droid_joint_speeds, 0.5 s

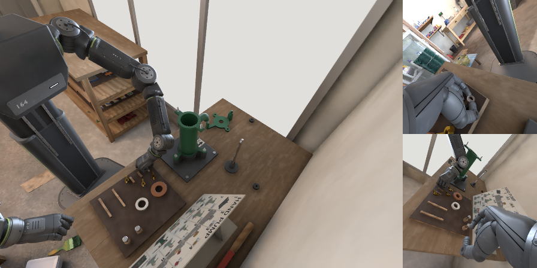R joints 103 79 -124 116 96 -35 -22, 441 -282 204, 0 0 -100, 64 77 0, 10, tips 14 23 91, 14 55 92, 6 37 62, -8 34 56, -18 33 50. L joints 60 23 -96 64 112 -65 -104, 444 75 10, 0 0 -100, 67 75 0, 5, tips 15 -26 90, 15 -50 91, 5 -37 56, -8 -34 51, -18 -34 46. Torso joints 801. Base. Camera 828 -253 839, -22 60 -77, 90 43 7

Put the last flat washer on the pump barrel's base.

[0.00, 0.00, 0.00, 0.00, 0.00, 0.00, 0.00, 0.88, 0.000, 0.000, 0.000, 0.000, 0.000, 0.000, 0.000, 0.000, 0.000, 0.000, 0.000, 0.000, 0.000, 0.000, 0.000, -0.01, 0.08, -0.01, 0.12, -0.02, 0.03, 0.03, 0.95, -0.002, 0.003, 0.001, 0.000, -0.002, 0.000, 0.000, 0.000, 0.006, 0.000, 0.000, 0.004, 0.002, 0.002, 0.004, 0.000, 0.000, 0.000, 0.000]
